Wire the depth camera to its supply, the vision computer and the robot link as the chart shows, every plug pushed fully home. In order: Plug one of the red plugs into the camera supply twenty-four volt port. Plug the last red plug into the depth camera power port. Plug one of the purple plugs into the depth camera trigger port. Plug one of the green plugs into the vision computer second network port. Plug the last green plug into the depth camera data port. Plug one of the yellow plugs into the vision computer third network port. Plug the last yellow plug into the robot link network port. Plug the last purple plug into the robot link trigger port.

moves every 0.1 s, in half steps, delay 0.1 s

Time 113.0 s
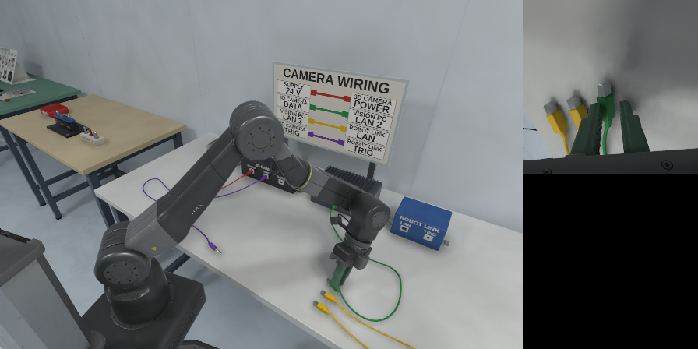C533 R545675385470593478577537552018e492562397

R490508494
R492508496506500492500
R494508498512500484500
R496506498510500486500
hold
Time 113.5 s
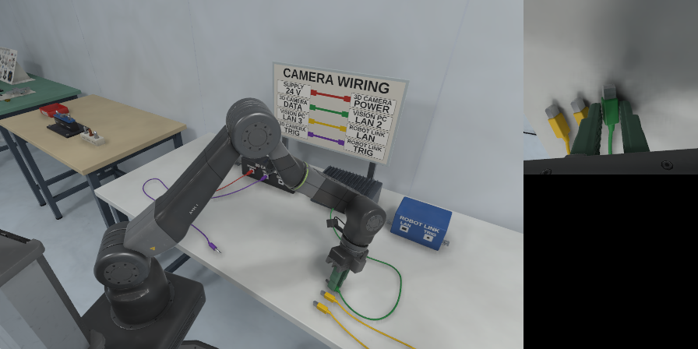C533 R544677384475595483579530554018e489559394

hold
hold
R498498500508500488494
R496500498515500476500
R492500496517500474496
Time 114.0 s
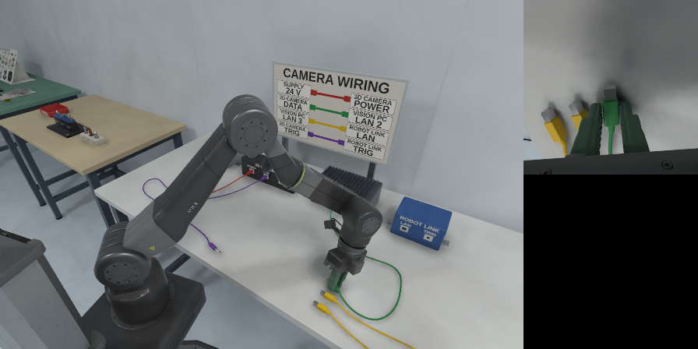C533 R544677384482598488581521555015e486555392

R494500498515500478497
R498502500510500486500
R498502500504500492500
R498502500502500496508
R498504500
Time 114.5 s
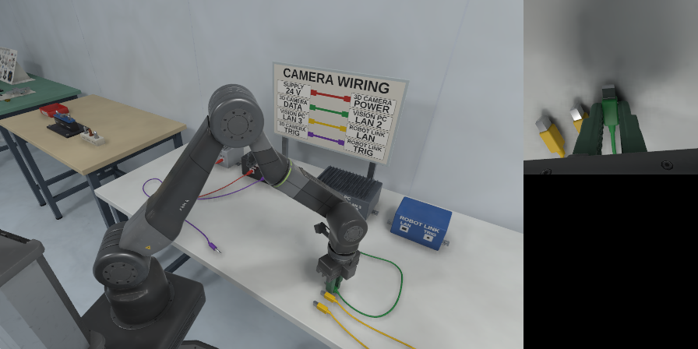C533 R543678384497600497582504556014e482551390

hold
R498506500
hold
hold
hold
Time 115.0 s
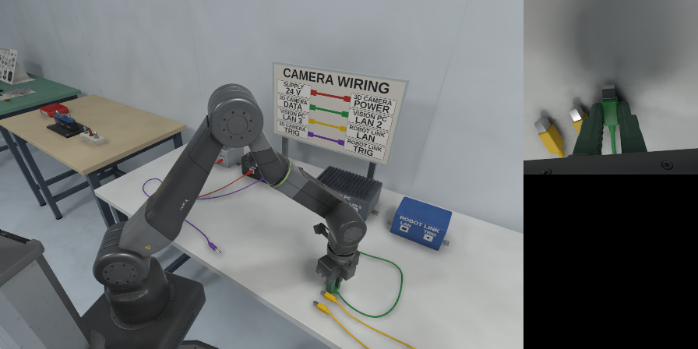C533 R543678384497600498582504556014e482551390

hold
hold
R498504500500500500490
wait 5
R496494502
R494478506
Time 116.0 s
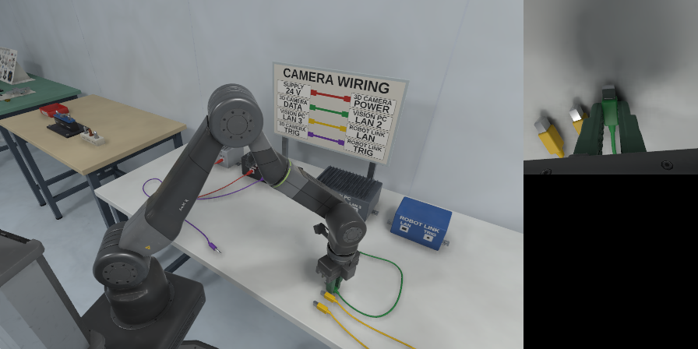C533 R543677384497600498583504556014e482551390

R489456526500504500500
R479440553500510500500
R468438579500518500500
R462446595500530500500
R459458603500538500500
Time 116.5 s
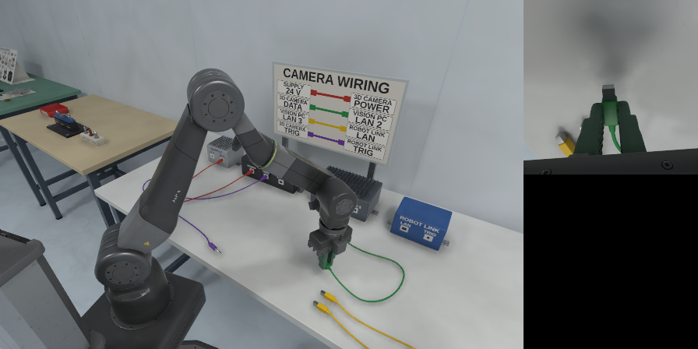C533 R537664400497600498590504544014e470543396

R457470607500540500500
R455478607502542498500
R453484609502542498500
R451490609502542500500
R451494609502542500500
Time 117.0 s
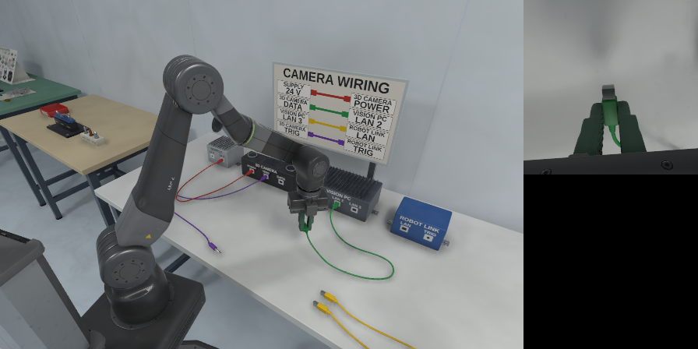C533 R525658430498600499600502506014e459540407

R451498607502542498500
R449504607500542498500
R449508607500542498500
R451512609500542498500
R455514609502542500500
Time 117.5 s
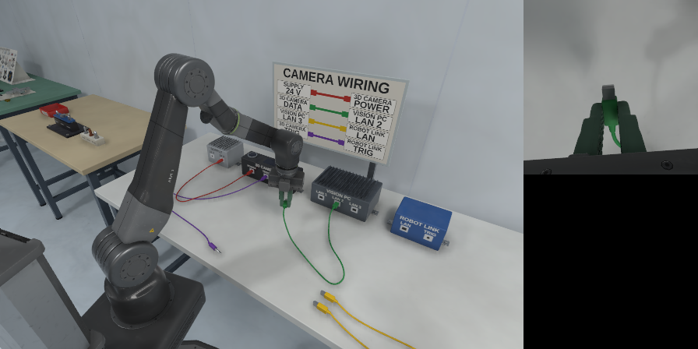C533 R512660460500600499594500467014e453542420

R459518607502540500500
R467522603500534498500
R475524597500526498500
R486522582502516500500
R498520564
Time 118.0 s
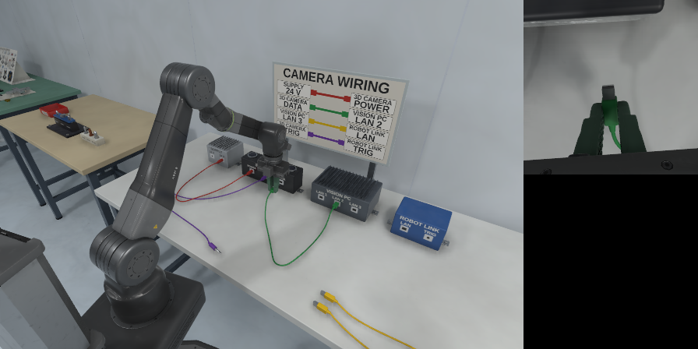C533 R504666487500600499581499442014e451551436

R507516546
R509512530
R508506514
hold
hold
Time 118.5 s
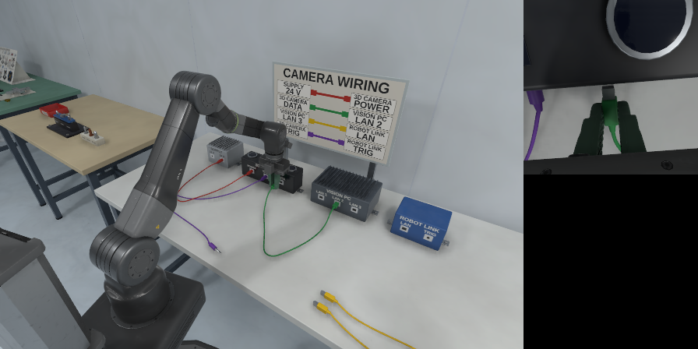C533 R506669495500600500581500442014e453556441

hold
hold
R502500500
R506502502
R508502504
R508500506
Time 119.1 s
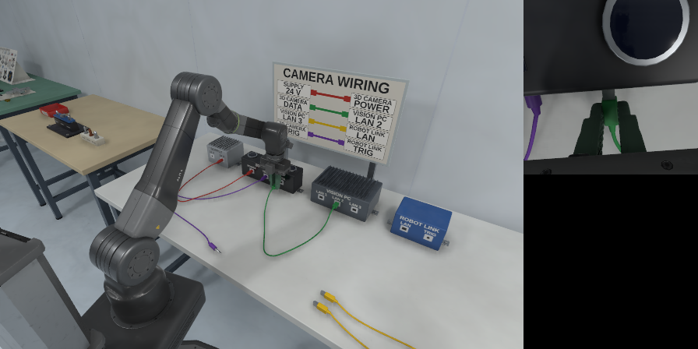C533 R507669495500600500581500442014e454557442

R506498508
R504498508
R504498508
R506498508
R506498506
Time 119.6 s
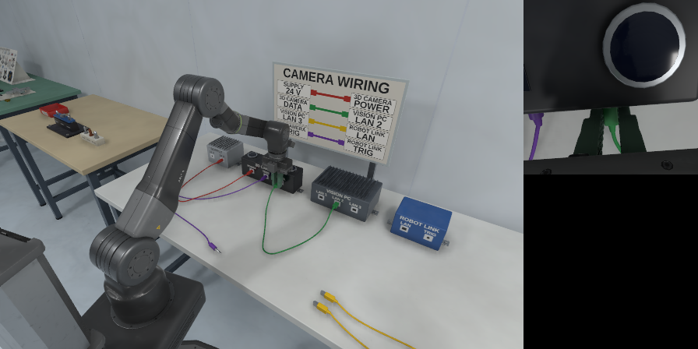C533 R509669498500600500581500442014e455559443

R506500506
R506500510
R508500512
R508500510
R510500512
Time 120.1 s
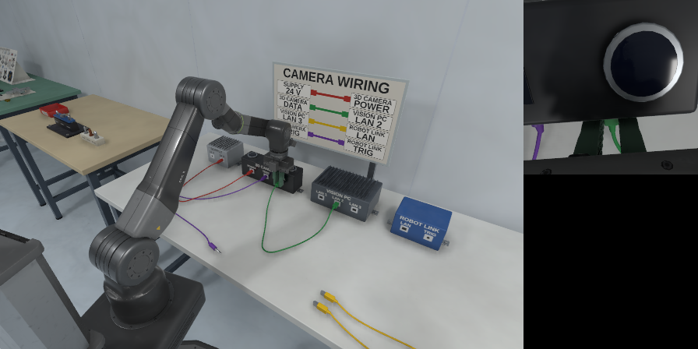C533 R510669499499600499581500442014e456561445

R510500514
hold
hold
R502500504
R500500502
R500500500
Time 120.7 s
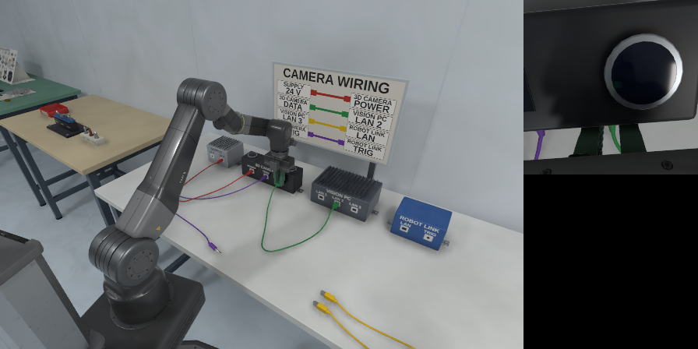C533 R511669500499600499581500441014e456561445

hold
hold
R498498498500500500500
hold
hold
hold
